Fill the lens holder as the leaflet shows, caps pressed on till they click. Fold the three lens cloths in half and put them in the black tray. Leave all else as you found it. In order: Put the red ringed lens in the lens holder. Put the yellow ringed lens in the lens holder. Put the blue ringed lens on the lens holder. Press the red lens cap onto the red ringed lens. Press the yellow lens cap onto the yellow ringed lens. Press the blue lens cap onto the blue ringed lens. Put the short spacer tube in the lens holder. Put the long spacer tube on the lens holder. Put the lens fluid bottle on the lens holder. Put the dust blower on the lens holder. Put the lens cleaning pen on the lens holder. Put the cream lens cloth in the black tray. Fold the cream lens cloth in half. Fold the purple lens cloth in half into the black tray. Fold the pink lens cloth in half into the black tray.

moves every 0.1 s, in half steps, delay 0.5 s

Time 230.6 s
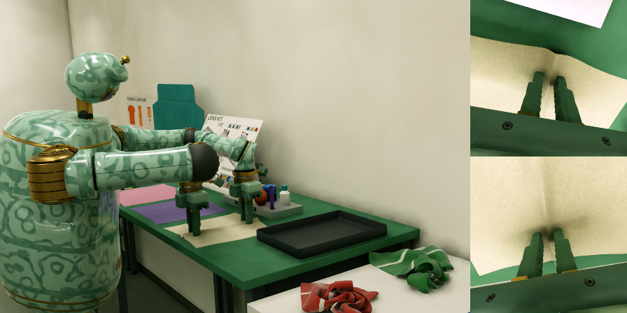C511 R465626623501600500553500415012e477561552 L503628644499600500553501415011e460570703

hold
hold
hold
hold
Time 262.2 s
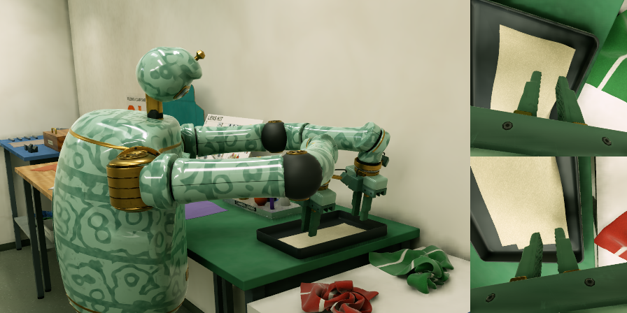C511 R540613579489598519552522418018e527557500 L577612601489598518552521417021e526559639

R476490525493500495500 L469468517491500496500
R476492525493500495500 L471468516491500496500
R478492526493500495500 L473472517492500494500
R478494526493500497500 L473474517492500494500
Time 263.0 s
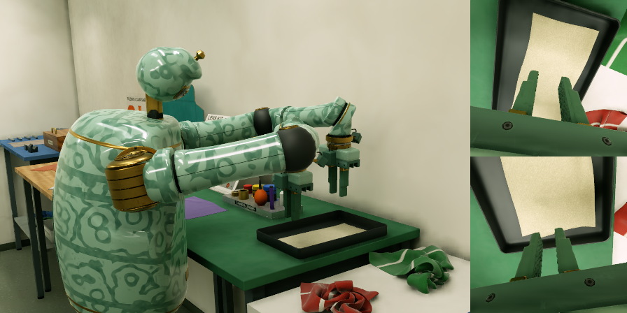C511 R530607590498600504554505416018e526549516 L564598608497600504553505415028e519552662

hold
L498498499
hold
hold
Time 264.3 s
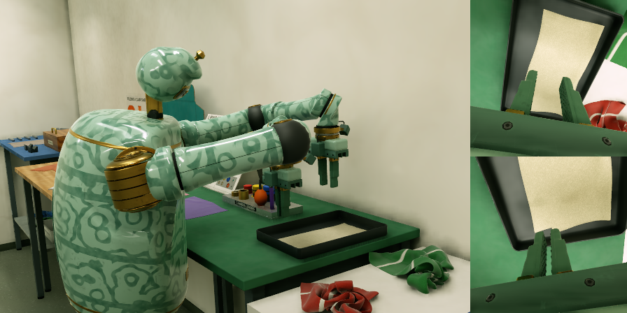C511 R526609595500600500553500415008e525550524 L560594611500600500553500415031e516551667

R493532506
R497520503
R498510499
hold
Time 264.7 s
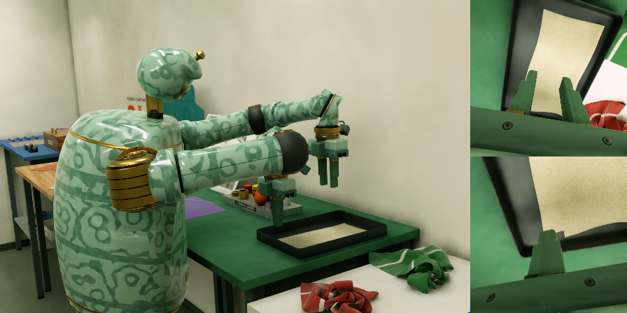C511 R523617599500600500553500415000e525556527 L560594611500600500553500415031e516551667

hold
hold
R500500500
R500502500
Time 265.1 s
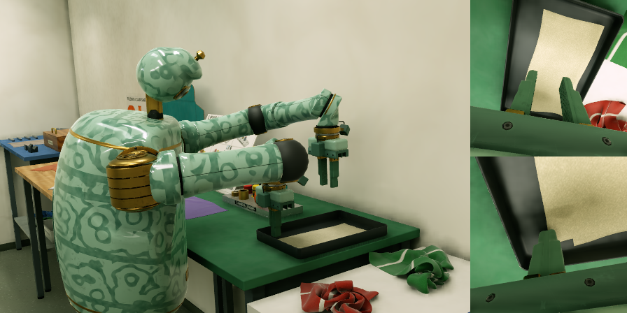C511 R522624600500600500553500415000e524559528 L560594611500600500553500415031e516551667

R498504499
R498506499
R500506500
R500504500
hold
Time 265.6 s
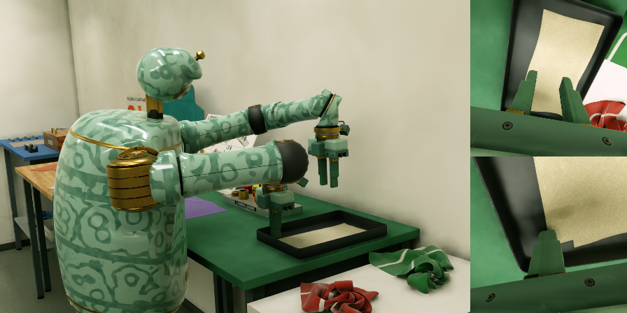C511 R522624600500600500553500415000e524559528 L560594611500600500553500415031e516551667

hold
hold
hold
hold
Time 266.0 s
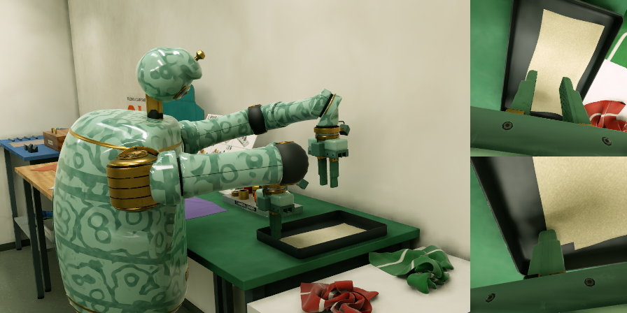C511 R522625600500600500553500415000e524560528 L560594611500600500553500415031e516551667

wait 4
R501500498
R502500494
R502500494
R502500494
R503500493
R501502492
R501502492
R503500493
R504502491
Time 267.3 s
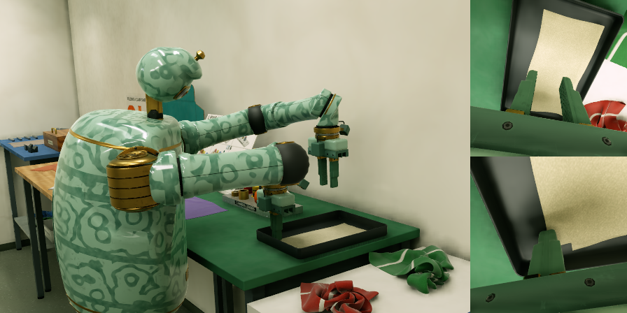C511 R522625599500600500553500415000e525560527 L560594611500600500553500415031e516551667

R504502491
R503500493
R503500493
R503502493
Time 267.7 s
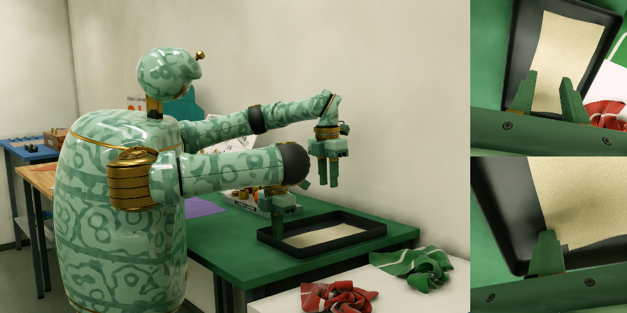C511 R523625598500600500554500416000e525560526 L560594611500600500553500415031e516551667

R502502494
R502500494
hold
R499502497
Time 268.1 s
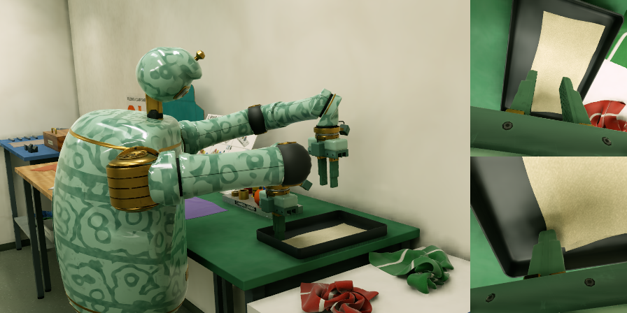C511 R524625596500600500553500415000e526559524 L560594611500600500553500415031e516551667

R499502497
hold
hold
hold
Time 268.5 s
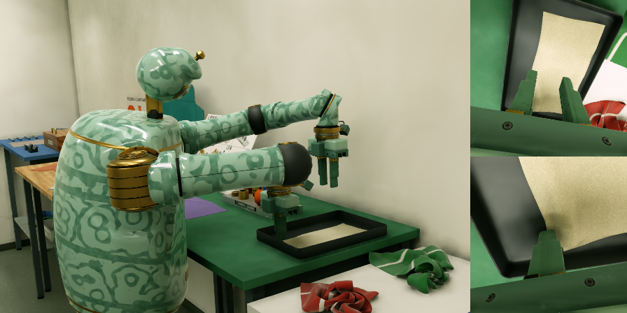C511 R525625595500600500553500415000e526559523 L560594611500600500553500415031e516551667

hold
R501500498
R502502494
R502502494
R502500494
R502502494
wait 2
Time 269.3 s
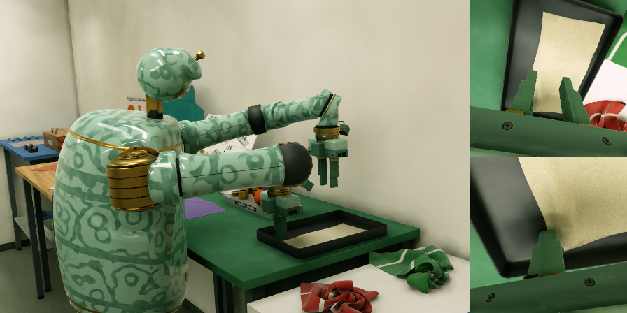C511 R525625594500600500553500415000e526559522 L560594611500600500553500415031e516551667

hold
hold
R499488497
R501472498500500500512
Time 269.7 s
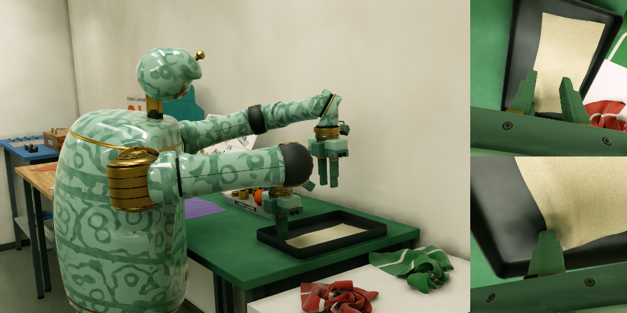C511 R525625593500600500553500415000e526559522 L560594611500600500553500415031e516551667

R500450500
R497434501500500500517
R498426499
R499424497500500500515
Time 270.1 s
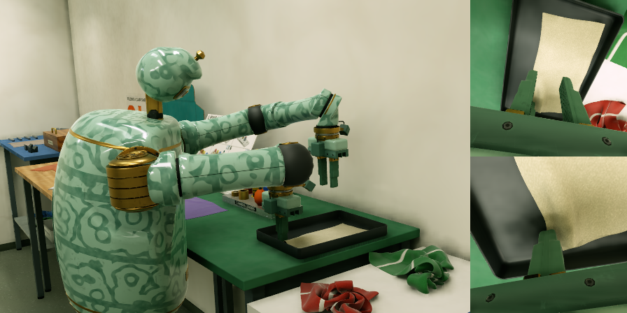C511 R525625593500600500553500415000e526559521 L560594611500600500553500415031e516551667

R499424497
R497430497500500500507
R496446498
R498464499
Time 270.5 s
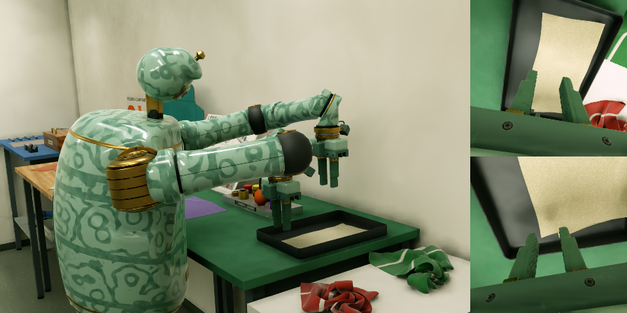C511 R526611593500600500553500415029e525550521 L560594611500600500553500415031e516551667

R500482500
R500494500
hold
hold
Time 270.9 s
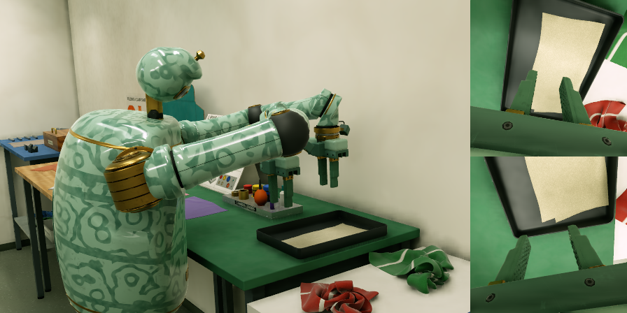C511 R525597593500600500553500415051e524541520 L560594611500600500553500415031e516551667

R498500499 B499501500
B497504500
B493507500
B488511500
B485515500
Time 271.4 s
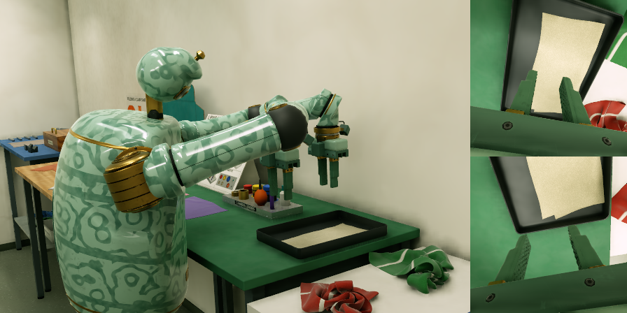C511 R525595593500600500553500415051e523540520 L560594611500600500553500415031e516551667

B482519500
B478523500
B474526500
B472529500
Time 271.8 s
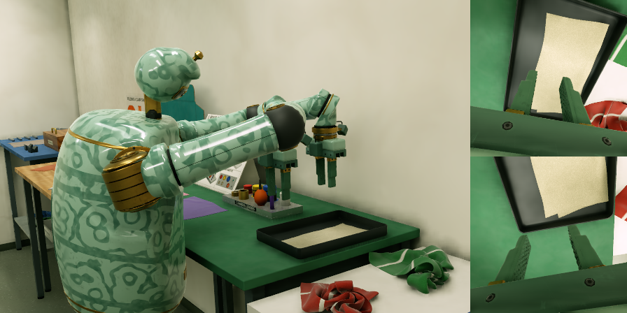C511 R523595595500600500553500415051e520540523 L557594613500600500553500415031e513551670

B470531501
B468533501
B465535500
B464537500
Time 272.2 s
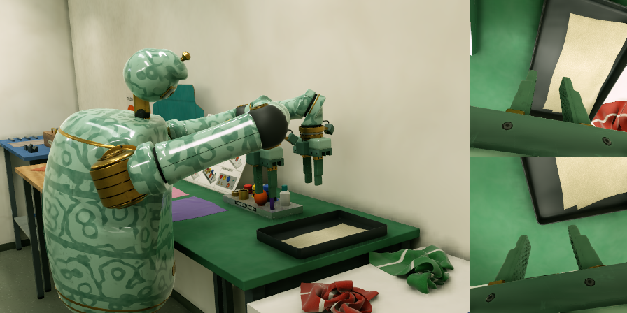C511 R513595605500600500553500415051e511540532 L547594623500600500553500415031e503551680

B463538500
B462539500
B462539500
B462538500
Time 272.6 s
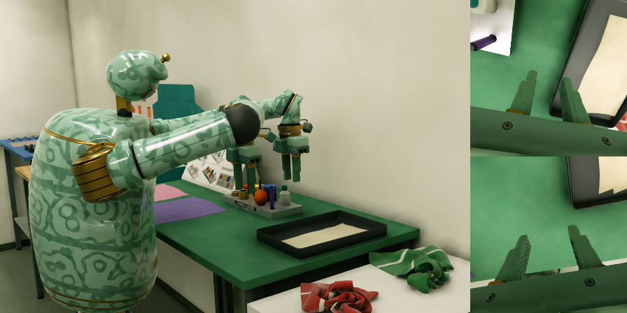C511 R499595620500600500554500416051e497540547 L533594638500600500553500415031e489551694

B462538501
B463538501
B465536500
B467534500
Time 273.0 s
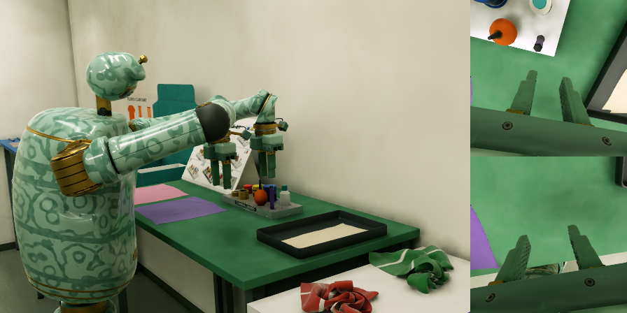C511 R482595637500600500554500416051e480540564 L516594655500600500553500415031e472551711

B468532500
B471530500
B473528500
B476525500
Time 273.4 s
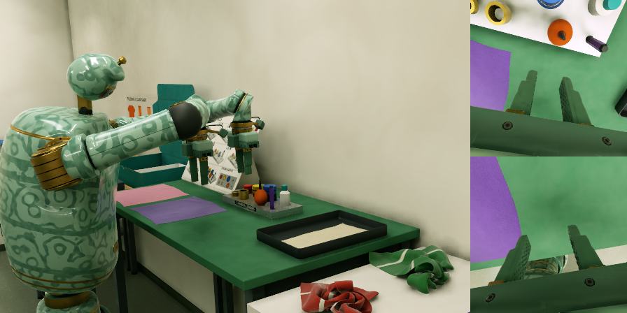C511 R465595654500600500554500416051e464540580 L500594672500600500553500415031e456551728

B479521500
B483517500
B487513500
B491510500
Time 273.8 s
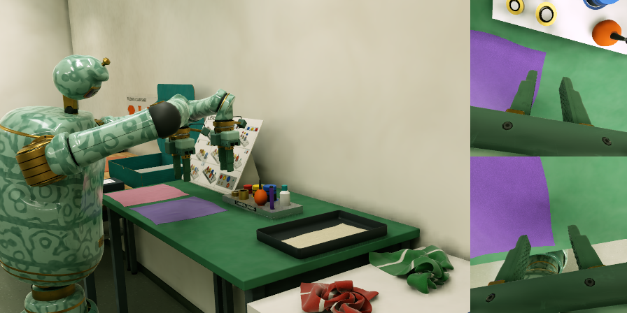C511 R452595667500600500554500416051e451540594 L486594685500600500553500415031e443551741

B494506500
hold
hold
hold
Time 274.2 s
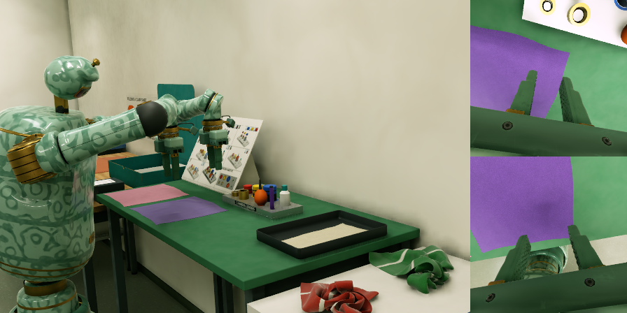C511 R444595675500600500554500416051e443540602 L479594693500600500553500415031e435551749

hold
hold
hold
hold
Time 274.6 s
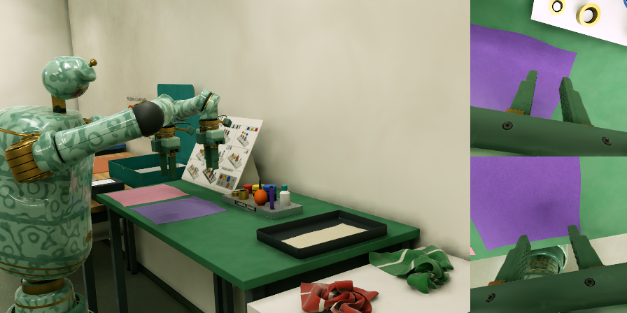C511 R443595676500600500554500416051e441540603 L477594694500600500553500415031e433551751

R492508503 L494508504
R483516508 L487518510500500500506
R473528512 L480530517
R468538515 L474540520500500500506
R463544517 L471546522
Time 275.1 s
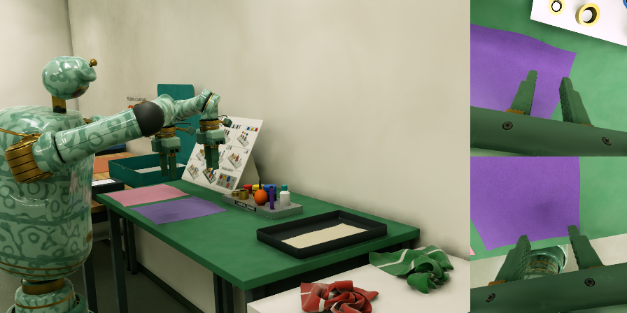C511 R443595676500600500554500416051e441540603 L477594694500600500553500415031e433551751

R459544520 L470548524500500500505
R460544518 L470546524
R463540517 L471542522
R471530512 L478534517
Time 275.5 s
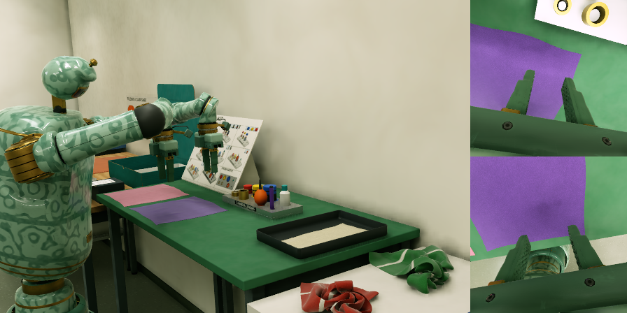C511 R439600678500600500554500416051e442543606 L474600697500600500553500415042e431555755

R479520508 L485524511
R490510502 L493510506
L497502501500500500503
hold
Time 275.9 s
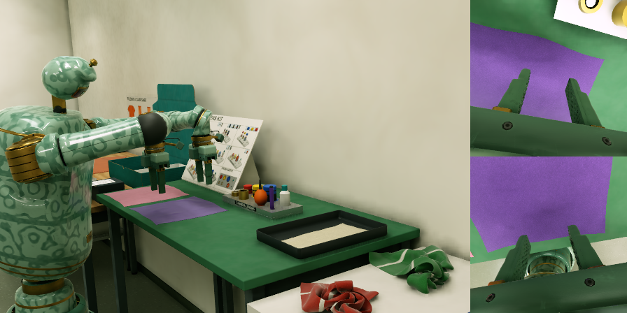C511 R431610682500600500554500416051e442549611 L468610702500600500553500415047e426562762

hold
hold
hold
R500506500 L500506500
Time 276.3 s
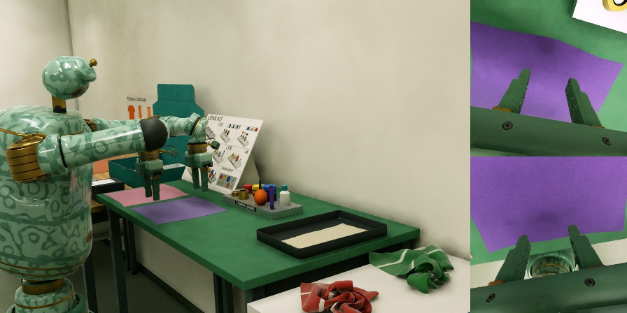C511 R427613684500600500554500416051e441551613 L465614704500600500553500415048e424564764

R500516500 L499514502
R499526502 L499526502
R499532502500502500500 L499534502
R498536499 L498536499
R498536499 L498536499
R500528500 L499528502
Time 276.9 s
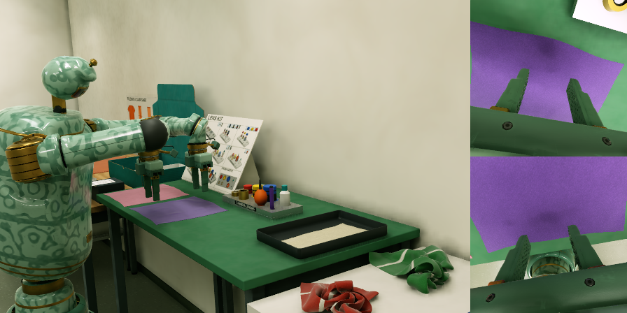C511 R427615683500600500554500416051e442553613 L465616704500600500553500415050e424565764

R500520500 L499518502
L498510499
hold
L500498500
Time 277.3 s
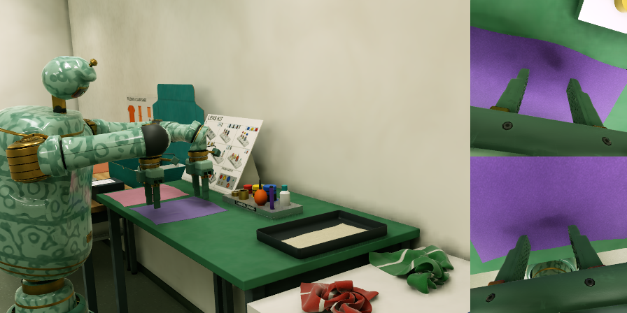C511 R427622684500600500553500415051e442557613 L465623704500600500553500415050e424570764

hold
hold
hold
R498500499 L498500499
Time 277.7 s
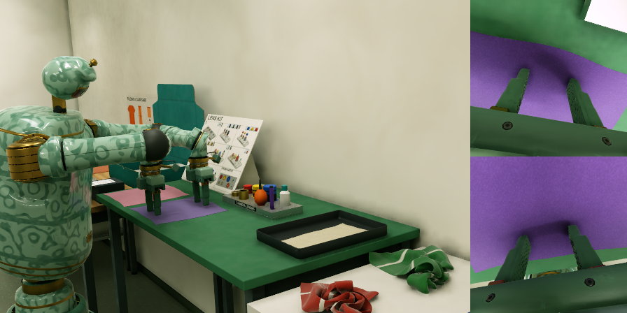C511 R427626684500600500553500415051e442559613 L465627705500600500553500415050e423571764

R498502499 L498502499
R500504500 L498504499
R500504500 L500504500
R498504499 L500504500
R498504499 L498506499500500500497
R498506499499500502497 L500504500500500500509
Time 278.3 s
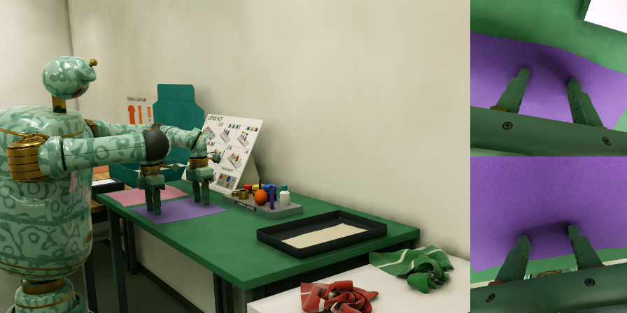C511 R427626684500600500553500415051e442559613 L465627705500600500553500415050e423571764

R498506499499500502496 L500504500
R498504499500500500492 L500504500498500499493
hold
hold
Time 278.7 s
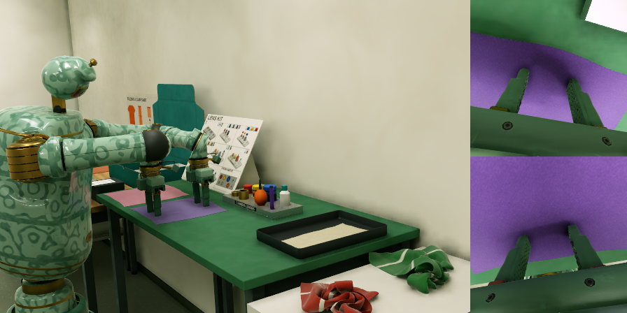C511 R427626684500600500553500415051e442559613 L465628705500600500553500415049e423572764

hold
R498504499499500502496 L501504498500500500495
hold
hold
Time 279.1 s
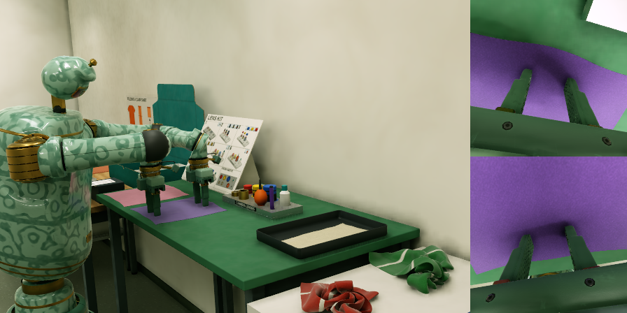C511 R427626684500600500553500415043e442559613 L465628705500600500553500415043e423572764

hold
R500504500500500500493 L500504500498500499495
hold
hold
hold
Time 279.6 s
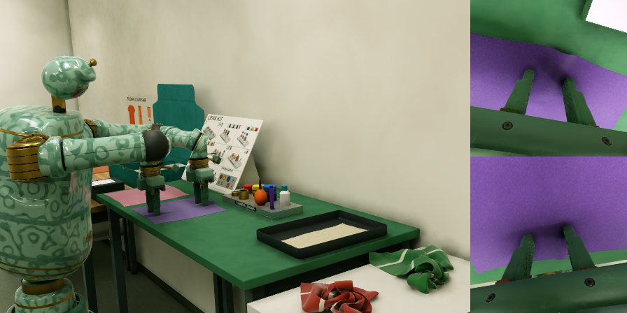C511 R427626684500600500553500415040e442559614 L465628705499600500553501415038e423572764

R498504499500500500495 L501504498500500500494
hold
hold
hold
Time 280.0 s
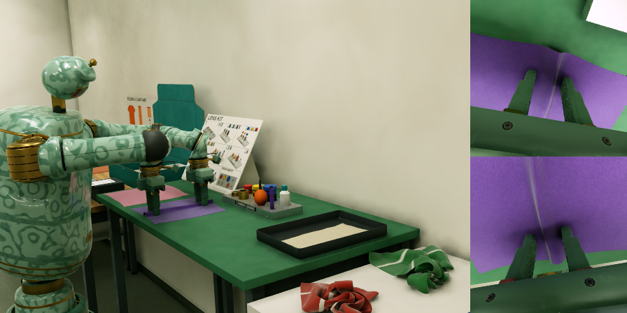C511 R427626684500600500553500415034e442559614 L465628705500600500553500415034e423572764

R500504500500500500493 L500504500501500498495
hold
hold
hold
R500504500500500500495 L500504500498500499493
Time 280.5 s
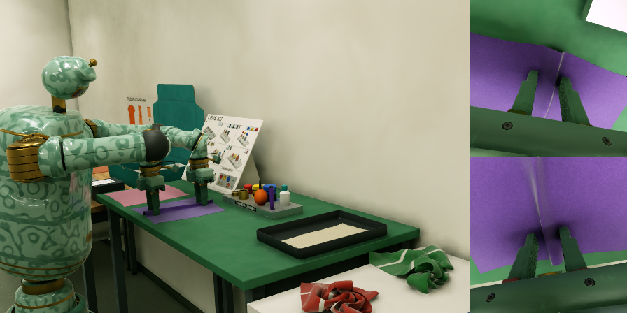C511 R427626684500600500553500415029e442559614 L465628705499600500553500415028e423572764

hold
hold
hold
R499504497500498500492 L501504498500500500494
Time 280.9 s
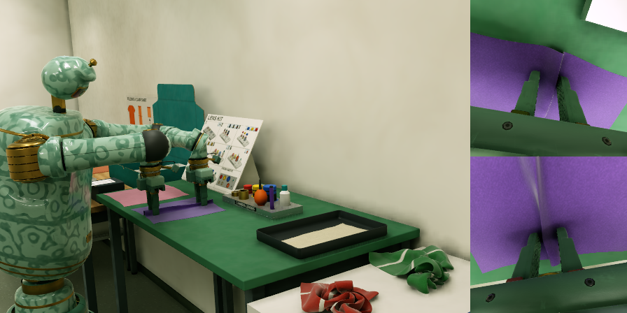C511 R427626684500600500553500415023e442559614 L465628705500600501553500415024e423572764

hold
R500506500499500502500
R500504500
R498504499500500500494 L500504500500500500494
R498504499500500500494 L500504500500498500494
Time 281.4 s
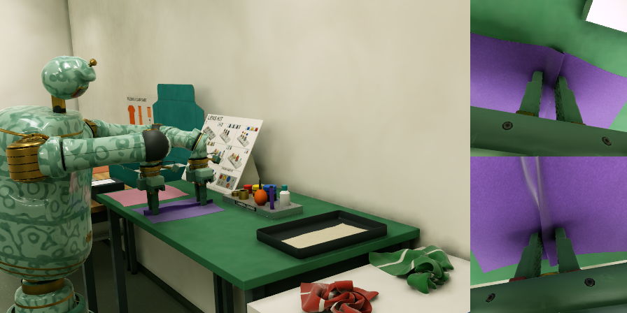C511 R427626684500600500553500415012e442559614 L465628705500600500553500415013e423572764

L500504500500498500495
L500504500498500499495
L500504500498500499495
L501504498500500500500
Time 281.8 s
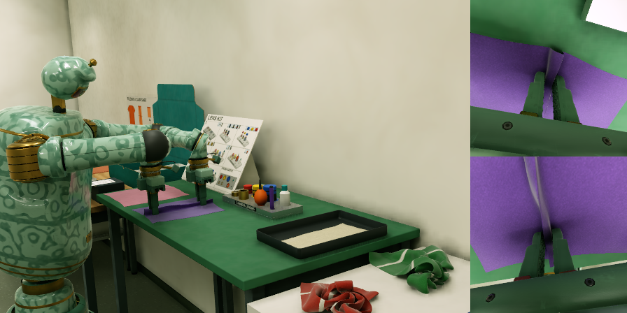C511 R427626684500600500553500415004e442559614 L465628705500600500553500415010e423572764

hold
R501506498
hold
R499504497
